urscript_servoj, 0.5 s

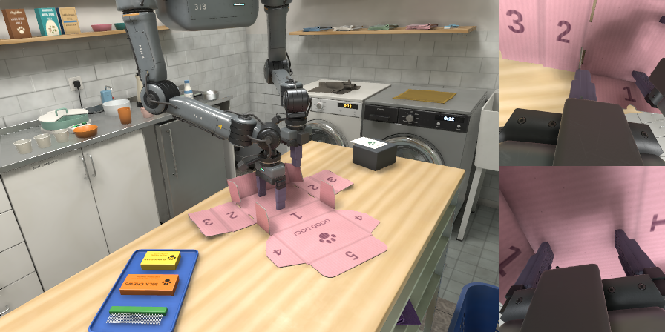R joints 4 2 -39 75 -17 -77 -35, 347 -11 15, 0 0 -100, 100 0 0, 94. L joints -15 7 -24 106 -2 -89 27, 308 119 91, 0 0 -100, 0 -100 0, 0. Torso joints 688. Base. Camera 1169 -541 559, -80 45 -40, 51 86 -6
servoj([0.0700, 0.0277, -0.6762, 1.3119, -0.2924, -1.3417, -0.6101]) # right
rq_move(1) # right
servoj([-0.2605, 0.1207, -0.4211, 1.8428, -0.0326, -1.5551, 0.4691]) # left
rq_move(255) # left
set_torso([0.688])
set_base([0.000, 0.000, 0.0000])

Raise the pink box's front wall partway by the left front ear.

servoj([0.0747, 0.0281, -0.6800, 1.2915, -0.2948, -1.3273, -0.6167]) # right
rq_move(0) # right
servoj([-0.3761, 0.2075, -0.4789, 1.9851, -0.0518, -1.5589, 0.5700]) # left
